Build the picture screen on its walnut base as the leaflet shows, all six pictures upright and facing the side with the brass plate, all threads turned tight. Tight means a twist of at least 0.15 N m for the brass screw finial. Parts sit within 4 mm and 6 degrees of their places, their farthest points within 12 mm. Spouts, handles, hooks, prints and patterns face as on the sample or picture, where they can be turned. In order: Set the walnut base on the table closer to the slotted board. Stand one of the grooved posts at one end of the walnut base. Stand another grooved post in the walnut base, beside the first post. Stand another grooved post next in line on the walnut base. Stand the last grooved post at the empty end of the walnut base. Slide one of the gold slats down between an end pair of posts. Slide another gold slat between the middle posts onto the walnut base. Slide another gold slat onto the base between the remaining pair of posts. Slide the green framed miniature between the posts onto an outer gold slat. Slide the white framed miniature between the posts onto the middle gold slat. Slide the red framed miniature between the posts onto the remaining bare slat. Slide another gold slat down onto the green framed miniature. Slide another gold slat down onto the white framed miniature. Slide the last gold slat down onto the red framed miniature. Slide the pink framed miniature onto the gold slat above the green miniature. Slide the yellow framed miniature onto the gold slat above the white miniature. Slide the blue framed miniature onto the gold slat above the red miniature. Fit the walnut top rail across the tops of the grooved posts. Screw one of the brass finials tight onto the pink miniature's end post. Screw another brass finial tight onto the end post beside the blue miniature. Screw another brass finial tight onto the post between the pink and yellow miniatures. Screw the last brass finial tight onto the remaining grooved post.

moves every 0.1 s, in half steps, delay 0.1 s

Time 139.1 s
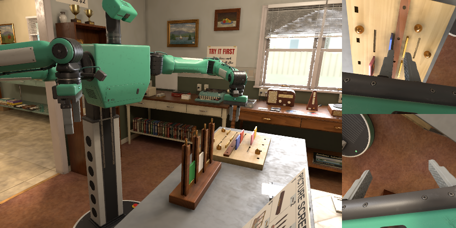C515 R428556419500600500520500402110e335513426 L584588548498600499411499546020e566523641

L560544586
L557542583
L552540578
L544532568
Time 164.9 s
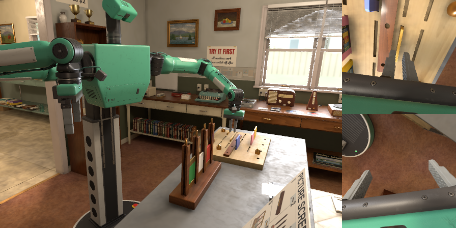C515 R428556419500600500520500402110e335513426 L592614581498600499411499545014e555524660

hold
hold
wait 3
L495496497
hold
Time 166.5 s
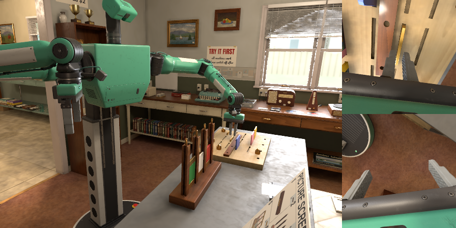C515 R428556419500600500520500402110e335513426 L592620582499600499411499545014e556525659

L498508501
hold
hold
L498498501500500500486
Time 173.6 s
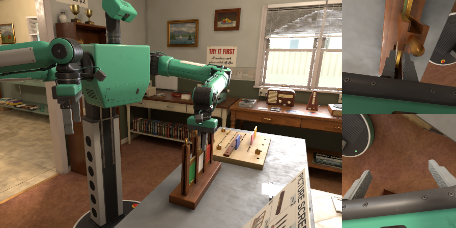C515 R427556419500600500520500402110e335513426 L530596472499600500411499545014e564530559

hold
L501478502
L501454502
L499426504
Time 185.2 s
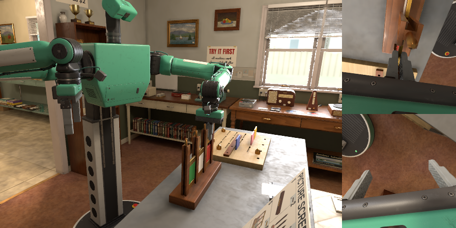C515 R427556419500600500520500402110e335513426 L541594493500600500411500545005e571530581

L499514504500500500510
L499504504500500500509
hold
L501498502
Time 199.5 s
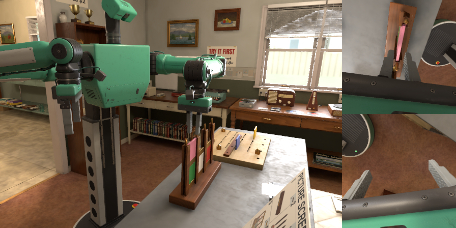C515 R427556419500600500520500402110e335513426 L521568452499600500411500546020e553515540

L530486541e526492536
L543494556e534494550
L554498573e542496567
Re504502499 L564500585
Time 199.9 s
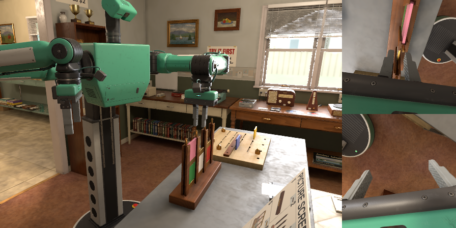C515 R427557419500600500520500402110e335512426 L527567461499600500411499546020e558514547

L568494590
L568496592
L566502590500500500500
L567498588
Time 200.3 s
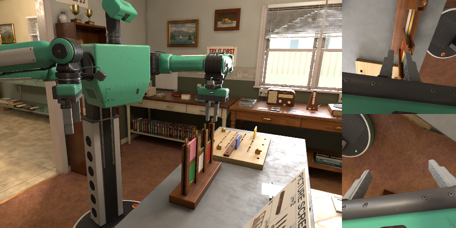C515 R427556419500600500520500402110e335513426 L542566479499600500411500546020e568514566

L568498590
L568500590
L570502591e513500596
L570506589
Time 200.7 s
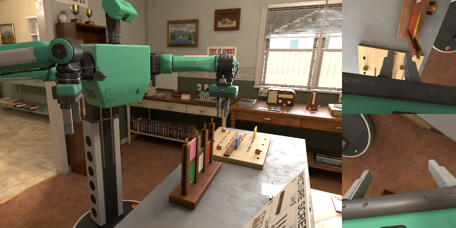C515 R427556419500600500520500402110e335513426 L558567500499600499411500546020e574515592

L567514588
L565524587
L563532587
L565534587e492510580
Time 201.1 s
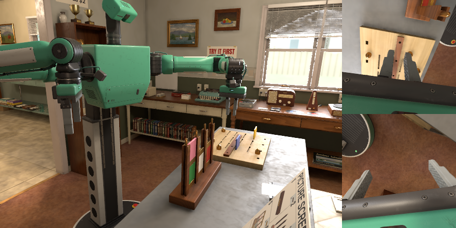C515 R427556419500600500520500402110e335513426 L570570515499600499411500546020e574517607

L565534587e489506573
L564534585e487506571
L562536585
L564534585
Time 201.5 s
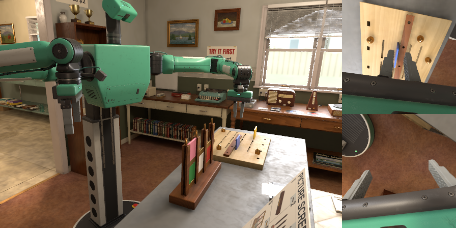C515 R427556419500600500520500402110e335513426 L584578533499600499411499546020e572519624

L562532585
L562534585
L562534585
L564534585e483498541
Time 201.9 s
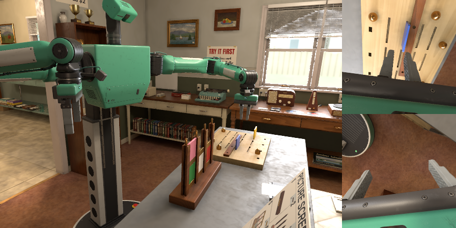C515 R428556419500600500520500402110e335513426 L600587553499600499411499546020e566522640

L564534585
L564532583
L560534586
L560532584
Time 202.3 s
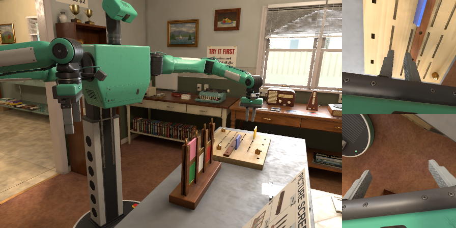C515 R428556419500600500520500402110e335513426 L612593568499600499411499546020e564522646

L559532582
L555528575
L547524563
L536520549
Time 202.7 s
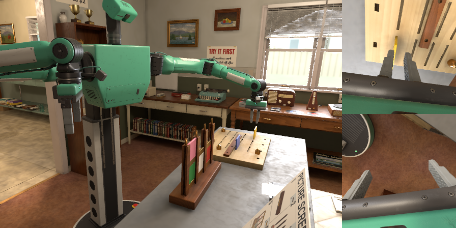C515 R428556419500600500520500402110e335513426 L625601586499600498411499546020e561524650

L525512534
L515506522
L506502513
hold
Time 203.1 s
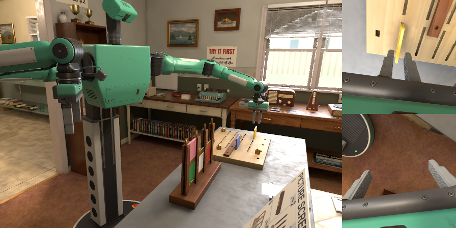C515 R428556419500600500520500402110e335513426 L630603591499600498411500546020e561525650

hold
hold
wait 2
L495498497
Le503494495
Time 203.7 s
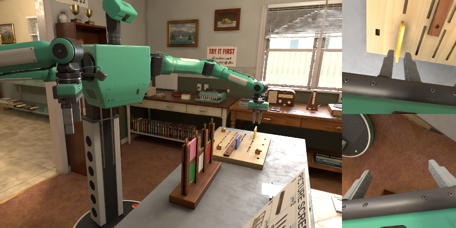C515 R428556419500600500520500402110e335513426 L630603591499600499411500546020e561525651

hold
hold
hold
L498510501
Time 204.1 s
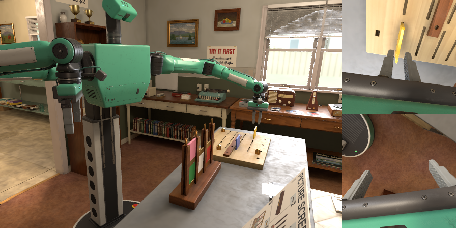C515 R428556419500600500520500402110e335513426 L629603591499600499411500546020e561524650

L498524501
L498528501
L497524499
L497522499
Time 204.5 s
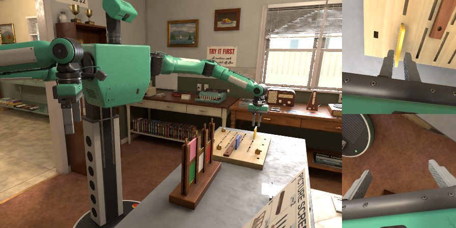C515 R428556419500600500520500402110e335513426 L629609591499600499411500546020e562525649

L498522501
L498518501
L498514501
hold
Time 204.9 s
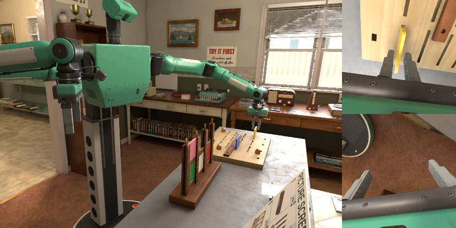C515 R428556419500600500520500402110e335513426 L629613590499600499411500545020e562527648

hold
L498498501
L498498501499500498480
hold
hold
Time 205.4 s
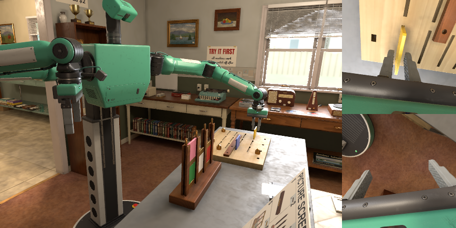C515 R428556419500600500520500402110e335513426 L629614590499600498411500545019e562527648

hold
hold
hold
L496478501
L492460496
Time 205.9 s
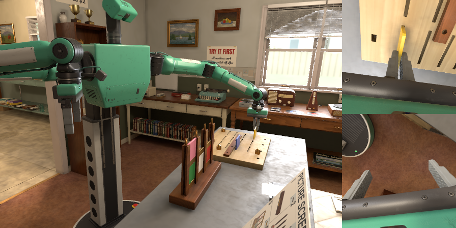C515 R428556419500600500520500402110e335513426 L629614590500600498411500546005e562527648

L481452481
L467456460
L452454440
L439450427e507488489
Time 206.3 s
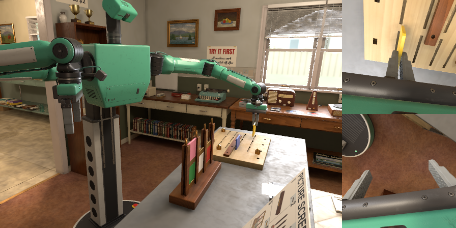C515 R428556419500600500520500402110e335513426 L623603583500600498411501545005e561524650

L434448422e510486484
L432448423e512486479
L432450423e513494475
L433448420e516492470
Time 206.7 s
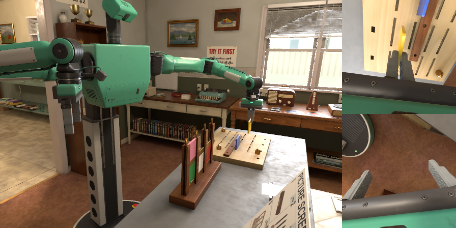C515 R428556419500600500520500402110e335513426 L611594569500600499411501546005e562522648

L434448422
L434448422
L434448422
L434448422
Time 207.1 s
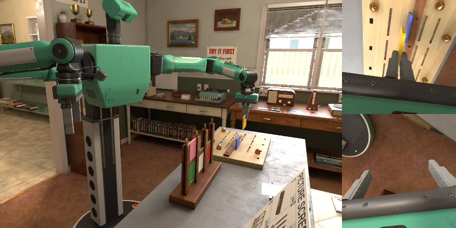C515 R428556419500600500520500402110e335513426 L597583552500600499411500546005e566520642

L434448422
L434450422
L434450422e522482430
L432448423501500502500e518480425
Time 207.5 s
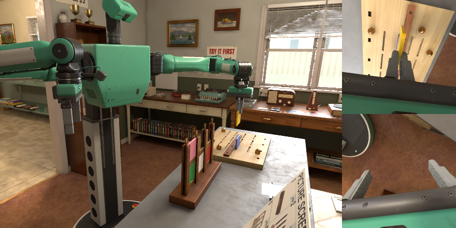C515 R428556419500600500520500402110e335513426 L582571534500600499411500546005e571518627

L432448423e516482424
L434450424e513482421
L434448424e509474415
L434448424
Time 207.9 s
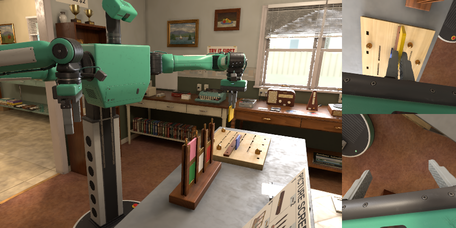C515 R428556419500600500520500402110e335513426 L568561517499600500411499546005e574513610

L434454422
L431462421
L429474420
L428486418e486484402
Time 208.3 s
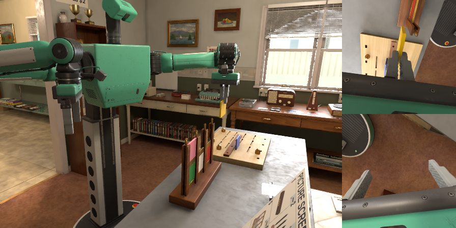C515 R428556419500600500520500402110e335513426 L555553502500600500411500546005e574510596

L428494416
L428498416
L432498423
L442500434
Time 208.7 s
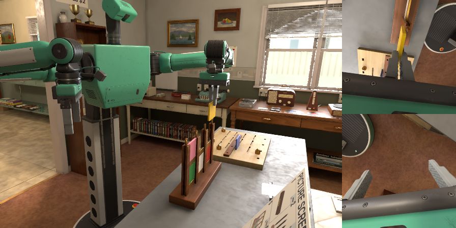C515 R427556419500600500520500402110e335513426 L538552482500600501411499546005e568507570

L452502448
L463506461e478496450
L475508472
L484508482
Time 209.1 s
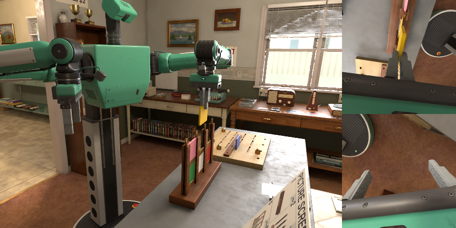C515 R427556419500600500520500402110e335513426 L531553473500600500411500546005e565507561

L492504494
hold
L499498504
hold
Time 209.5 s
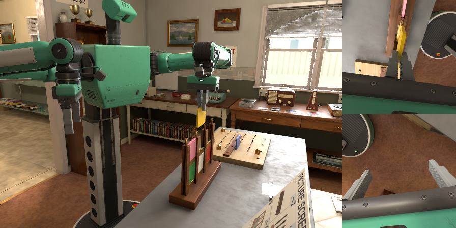C515 R427556419500600500520500402110e335513426 L529555471500600500411500546005e563507558

hold
hold
L501498504
L502498506
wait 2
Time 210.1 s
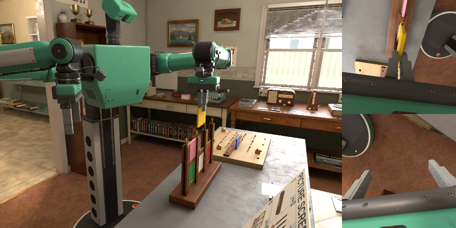C515 R427556419500600500520500402110e335514426 L529555471500600500411500546005e563507558

hold
L501516502
L501532502
L499536503
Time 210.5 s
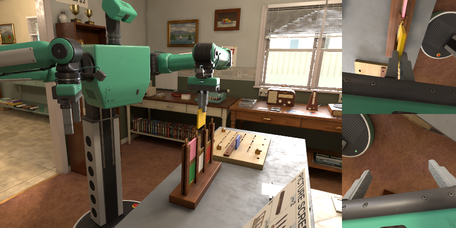C515 R427556419500600500520500402110e335514426 L529558471500600500411500546005e564509558

L501528502
L501524502
L499524503
L499530504
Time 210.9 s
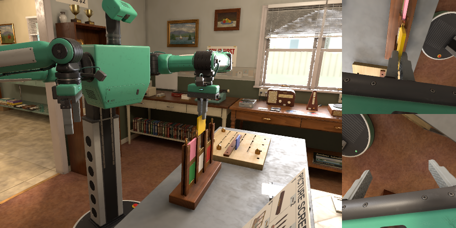C515 R427556419500600500520500402110e335514426 L529564471500600500411499546005e564513558

L499538504
L501546504
L501550504e501522497
L501546504
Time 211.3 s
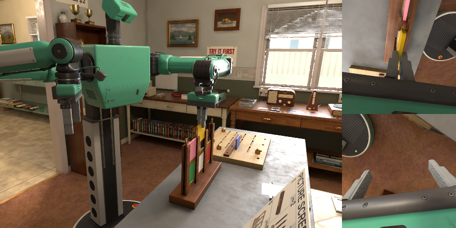C515 R427556419500600500520500402110e335513426 L530574471500600500411500546005e564517558

L499540504
L499528503
L499518503500500500510
L499510504500500500509
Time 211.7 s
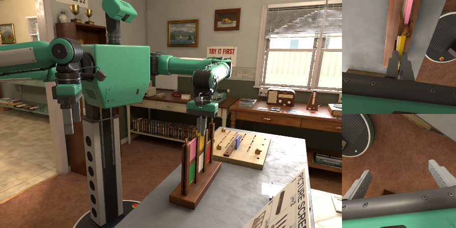C515 R427556419500600500520500402110e335513426 L529580471500600500411500546007e564520558

hold
hold
hold
hold
L501478502
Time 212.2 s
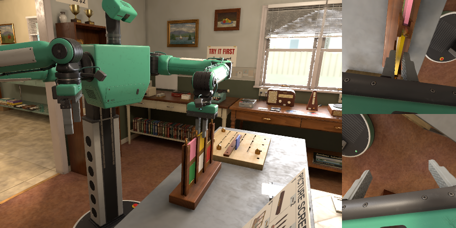C515 R427556419500600500520500402110e335513426 L529581471500600500411499546014e564521558

L501456502498500501506
L505442509
L510440518
L515450522
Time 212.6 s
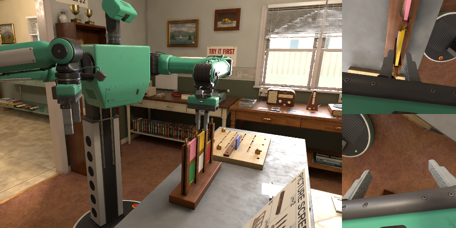C515 R427556419500600500520500402110e335513426 L531571472499600499411500546020e565516560

L517468528e508478518
L528484537
L539492553
L552500572
